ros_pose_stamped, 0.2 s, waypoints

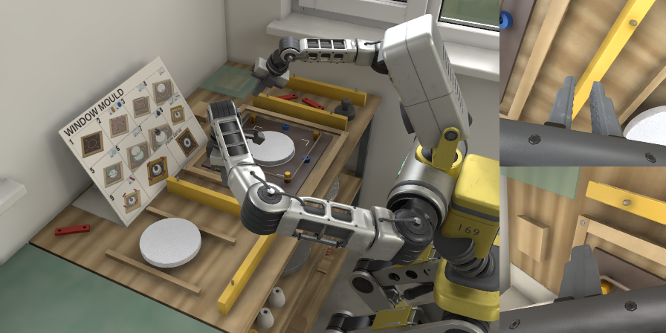R 652 -281 874, 54 1 -84, -76 -44 -49, 0. L 521 138 882, 1 -5 -100, -28 96 -5, 18. Base. Camera -17 1005 1773, 37 -67 -64, -89 -46 -2
right_pose: {position: {x: 0.6516, y: -0.2814, z: 0.8742}, orientation: {x: -0.815, y: 0.508, z: -0.235, w: 0.152}}
right_gripper: {position: 0.0000}
left_pose: {position: {x: 0.5207, y: 0.1381, z: 0.8822}, orientation: {x: -0.141, y: 0.990, z: -0.026, w: 0.003}}
left_gripper: {position: 0.0183}
base: {forward: 0.0000, left: 0.0000, turn_left: 0.000}

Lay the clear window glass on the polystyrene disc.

right_pose: {position: {x: 0.6738, y: -0.3302, z: 0.8785}, orientation: {x: -0.751, y: 0.569, z: -0.262, w: 0.206}}
left_pose: {position: {x: 0.5207, y: 0.1381, z: 0.8821}, orientation: {x: -0.141, y: 0.990, z: -0.025, w: 0.003}}
base: {forward: 0.0000, left: 0.0001, turn_left: 0.000}
